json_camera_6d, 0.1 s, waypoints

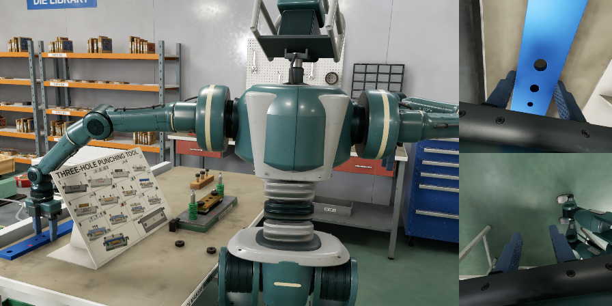R 521 40 1299, -3 98 21, -10 20 -97, 42. L -600 268 1285, -2 98 21, 91 11 -39, 58. Base. Camera 561, 2 -98 -21
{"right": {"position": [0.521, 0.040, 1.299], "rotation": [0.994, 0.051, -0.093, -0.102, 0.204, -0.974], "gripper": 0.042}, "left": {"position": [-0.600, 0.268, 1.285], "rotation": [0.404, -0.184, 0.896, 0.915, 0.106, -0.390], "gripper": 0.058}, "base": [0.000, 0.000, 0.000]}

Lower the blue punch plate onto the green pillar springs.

{"right": {"position": [0.521, 0.041, 1.299], "rotation": [0.994, 0.051, -0.093, -0.102, 0.204, -0.974], "gripper": 0.042}, "left": {"position": [-0.600, 0.262, 1.284], "rotation": [0.403, -0.184, 0.897, 0.915, 0.106, -0.390], "gripper": 0.048}, "base": [0.000, 0.000, 0.000]}
